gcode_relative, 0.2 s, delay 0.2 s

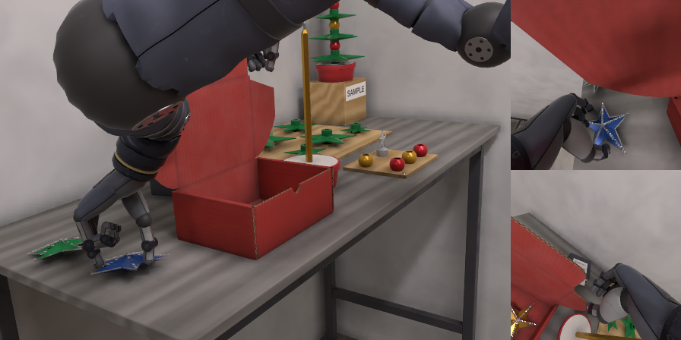R 686 -169 1046, 0 0 -100, 100 10 0, 18, tips 15 30 125, 21 64 126, 4 63 126, -12 64 122, -28 66 109. L 632 196 825, -9 -5 -99, -85 -51 10, 40, tips 15 -9 124, 15 -84 125, 6 -43 74, -10 -40 66, -21 -39 59. Base. Camera -12 593 1148, 66 -69 -28, -73 -68 -6

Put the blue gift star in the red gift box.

T1 G91 G1 X0.0 Y0.0 Z0.0 A0.0 B0.0 C0.0 S17.9
T2 G91 G1 X0.3 Y0.0 Z-1.1
